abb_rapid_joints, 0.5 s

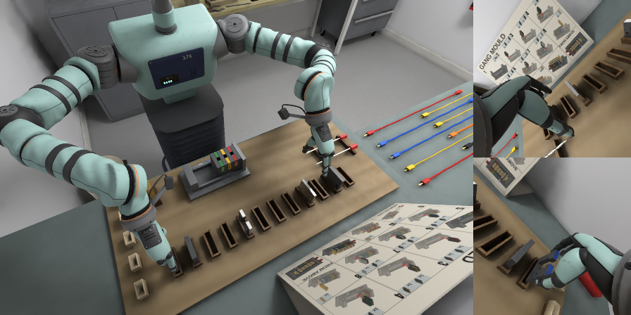R joints 100 63 -81 84 -127 70 -149, 675 -225 96, 0 0 -100, 100 1 0, 35, tips 13 7 104, 13 72 105, 5 38 53. L joints 81 60 -45 96 90 -100 80, 632 211 123, -1 -1 -100, -100 -1 1, 53, tips 13 5 105, 13 -84 106, 5 -36 63. Torso joints 168. Camera 864 -145 646, -53 26 -81, 45 89 -1
T_ROB_R: MoveAbsJ [100.4,63.2,-81.2,84.2,-126.6,70.1,-149.1], vmax, fine, tool0;
T_ROB_R: g_MoveTo 35.0;
T_ROB_R: Set_thumb [12.5,7.5,104.4];
T_ROB_R: Set_index [13.0,72.4,105.4];
T_ROB_R: Set_middle [5.4,37.7,52.8];
T_ROB_L: MoveAbsJ [80.6,59.6,-45.4,95.8,89.6,-100.0,80.1], vmax, fine, tool0;
T_ROB_L: g_MoveTo 52.6;
T_ROB_L: Set_thumb [12.6,5.1,104.6];
T_ROB_L: Set_index [12.7,-83.7,105.5];
T_ROB_L: Set_middle [5.4,-36.3,62.5];
Set_torso [168.1];

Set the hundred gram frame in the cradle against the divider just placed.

T_ROB_R: MoveAbsJ [109.8,64.5,-81.7,95.3,-127.0,82.6,-144.0], vmax, fine, tool0;
T_ROB_R: g_MoveTo 19.8;
T_ROB_R: Set_thumb [13.0,25.2,102.4];
T_ROB_R: Set_index [13.7,54.6,103.1];
T_ROB_R: Set_middle [5.4,37.7,52.6];
T_ROB_L: MoveAbsJ [75.8,59.7,-42.2,83.2,84.8,-89.4,62.6], vmax, fine, tool0;
T_ROB_L: g_MoveTo 52.7;
T_ROB_L: Set_thumb [12.7,6.1,104.6];
T_ROB_L: Set_index [12.8,-83.2,105.5];
T_ROB_L: Set_middle [5.4,-36.4,62.6];
